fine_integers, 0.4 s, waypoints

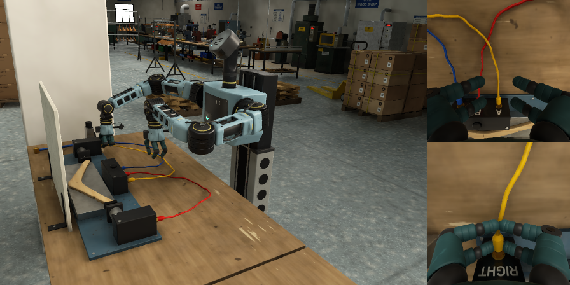R 485 -467 812, 4 0 -100, 1 100 1, 0, tips 19 -6 108, 19 7 107, -19 11 107, -19 -13 107. L 388 -12 913, 0 0 -100, 2 100 0, 37, tips 19 27 111, 19 -26 111, -19 -26 111, -19 26 111. Base. Camera 867 1249 1466, -49 -81 -34, -86 51 4
48452,-46656,81224,207,31054,75,0,1859,-610,10762,1857,692,10698,-1857,1134,10732,-1857,-1293,10734,38778,-1180,91259,302,31375,23,3688,1854,2666,11094,1857,-2642,11071,-1857,-2649,11077,-1857,2631,11060,0,0,0

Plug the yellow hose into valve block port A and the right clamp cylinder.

48820,-46637,81112,132,31190,98,57,1858,945,9101,1857,-1463,8180,-1857,-1147,8263,-1857,1085,8241,39285,-1235,91001,292,31410,41,3682,1854,2791,11085,1857,-2676,11061,-1857,-2672,11067,-1857,2665,11071,6,-1,4
